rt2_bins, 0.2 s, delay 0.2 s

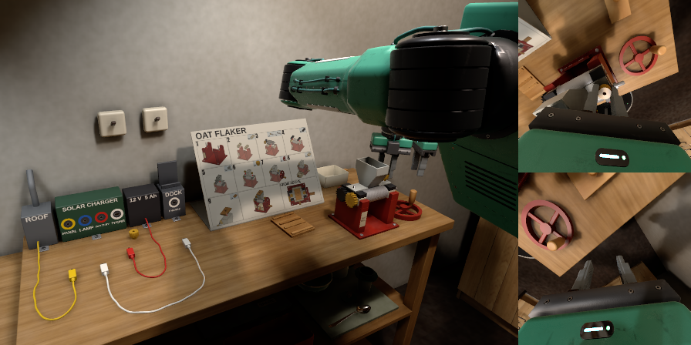R 670 -337 955, 1 0 -100, 94 -33 1, 46. L 568 -114 1009, 1 0 -100, -46 -89 -1, 22. Base. Camera -281 598 1447, 86 -31 -40, -32 -95 3

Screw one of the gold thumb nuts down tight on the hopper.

0 128 128 128 128 128 128 149 128 128 128 128 128 123 223 128 128 128
